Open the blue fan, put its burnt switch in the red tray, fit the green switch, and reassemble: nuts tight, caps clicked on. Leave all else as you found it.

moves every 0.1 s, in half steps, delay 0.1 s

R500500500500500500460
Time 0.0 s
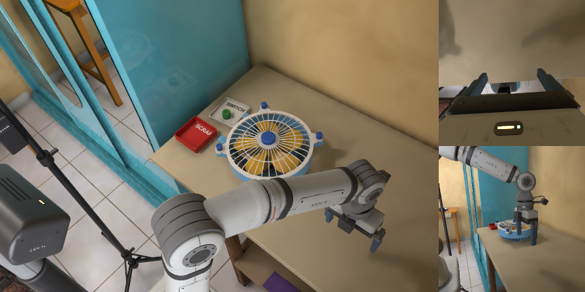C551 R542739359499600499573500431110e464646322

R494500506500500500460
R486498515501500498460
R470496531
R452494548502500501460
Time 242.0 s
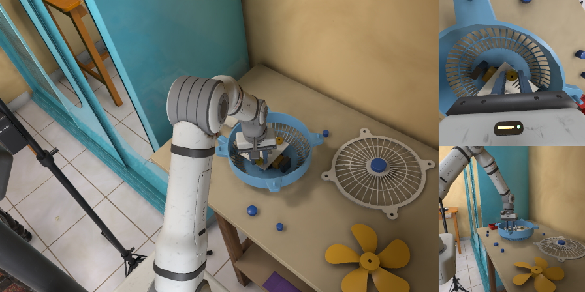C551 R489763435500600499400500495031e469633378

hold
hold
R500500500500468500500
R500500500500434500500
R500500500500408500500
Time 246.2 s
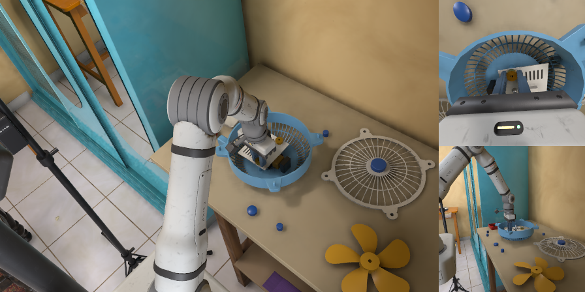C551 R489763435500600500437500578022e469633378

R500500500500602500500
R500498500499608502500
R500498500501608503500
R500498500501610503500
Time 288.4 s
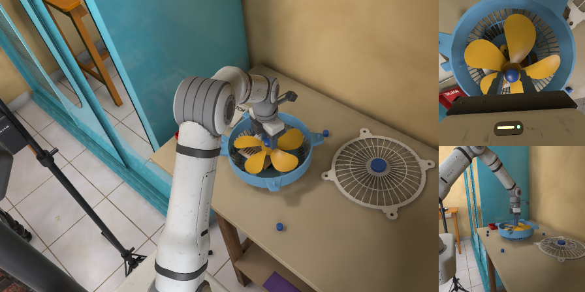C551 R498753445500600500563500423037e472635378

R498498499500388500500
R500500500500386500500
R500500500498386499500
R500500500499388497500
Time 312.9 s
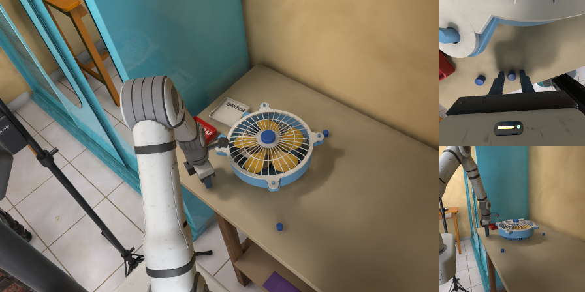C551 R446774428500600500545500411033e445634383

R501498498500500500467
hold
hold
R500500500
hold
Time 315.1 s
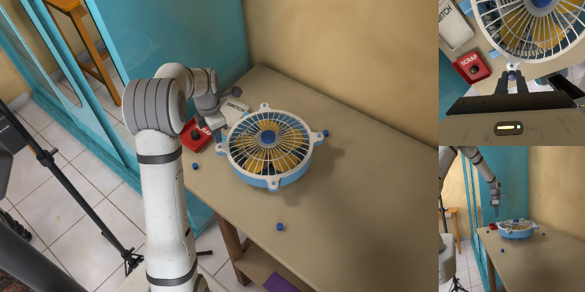C551 R460740444500600500545500411017e452624371

hold
hold
R500508500
R500518500
R501530503
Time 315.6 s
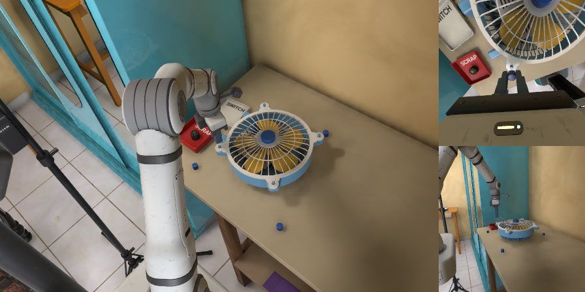C551 R460741444500600500545500411017e452624371

R501536503
R502532501
R501526498
R501520498
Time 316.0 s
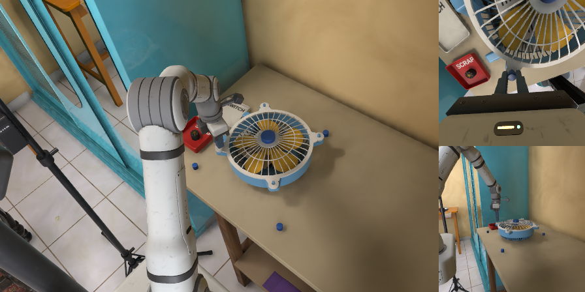C551 R460748444500600500545500411017e452627374

R500516500
hold
R500504500
hold
hold
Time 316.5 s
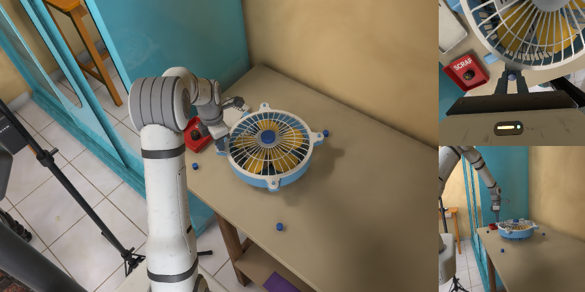C551 R460750444500600500545500411017e452628376

R500510500
R500518500
R503526499
R503532499
hold
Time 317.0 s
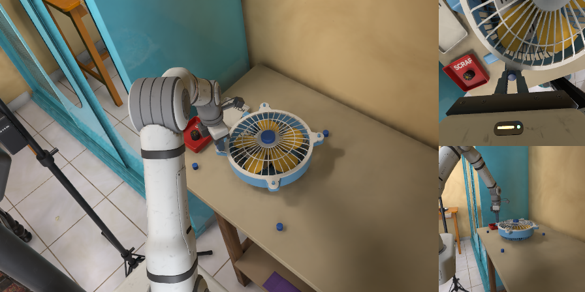C551 R460750444500600500545500411017e453629376

hold
R503522499
R503514499
R500506500
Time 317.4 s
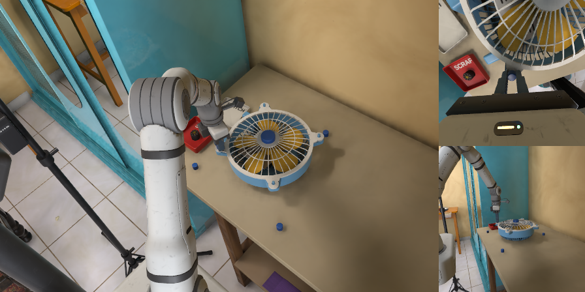C551 R460750444500600500545500411017e453629376

R500498500
R500496500
hold
hold
R500496500500500500516
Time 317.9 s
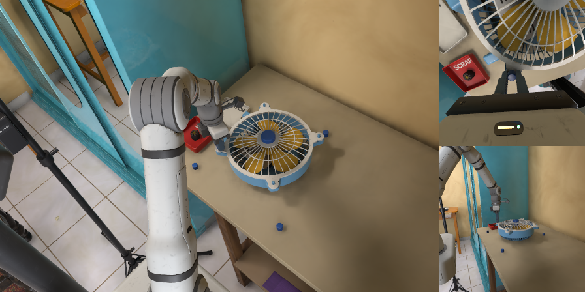C551 R460750444500600500545500411017e452628376

hold
hold
hold
hold
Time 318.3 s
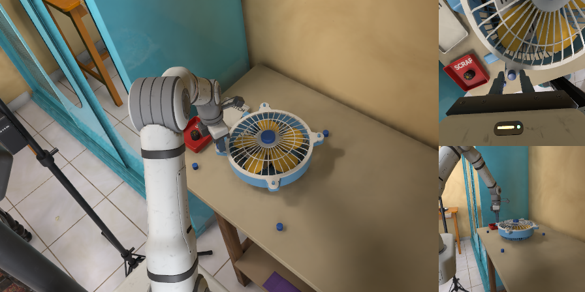C551 R460750444500600500545500411033e452628376

hold
R500494500
R500480500
R497464498
R489452498
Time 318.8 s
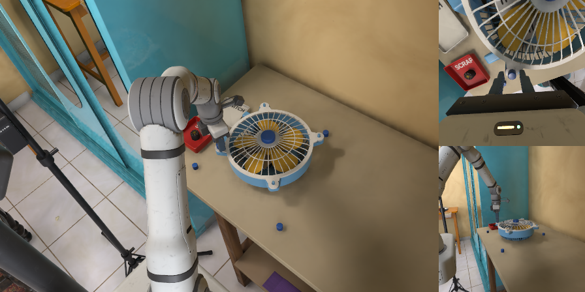C551 R460748444500600500545500411033e452628375

R475466499
R456502499
R440542499
R431570498
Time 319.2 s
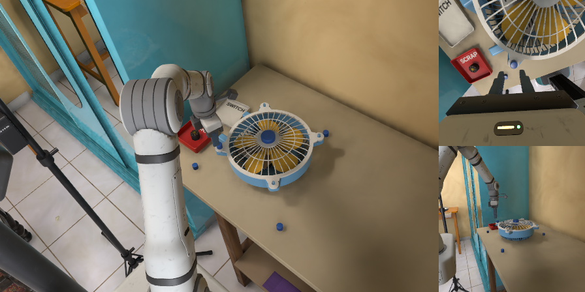C551 R455743444500600500545500411033e450625372

R431578498
R437576496
R448562497
R464544497
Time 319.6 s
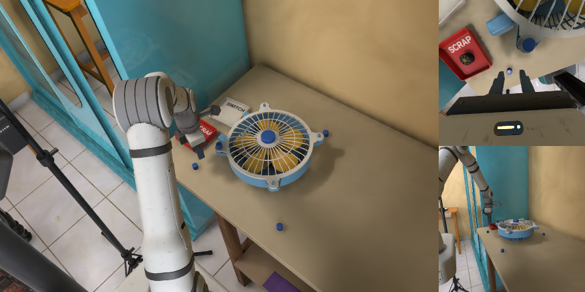C551 R441758444501600500545500411033e443631380

R481524500
R493508500
hold
hold
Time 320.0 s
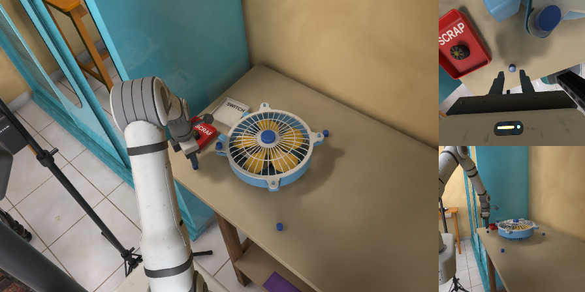C551 R436764444500600500545500411033e440635383

hold
R501510498
R501522498
R501534498
R503540499
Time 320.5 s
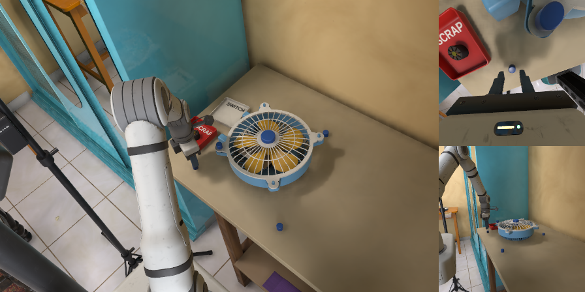C551 R436766443500600500545500411033e440636384

R501536498
R500526500
R500514500
R500504500
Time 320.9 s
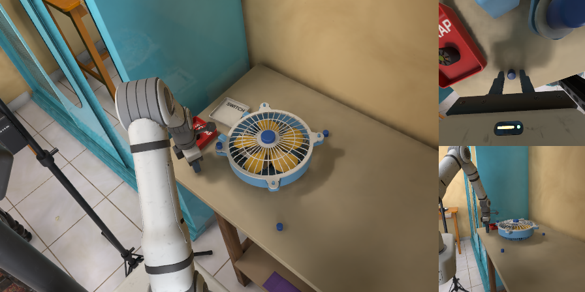C551 R436773443500600500545500411033e440640388

hold
R500498500500500500467
hold
R500500500
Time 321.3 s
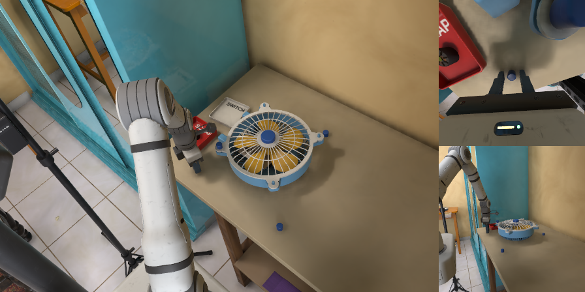C551 R436774443500600500545500411033e440640388

hold
hold
hold
R500498500
R500488500
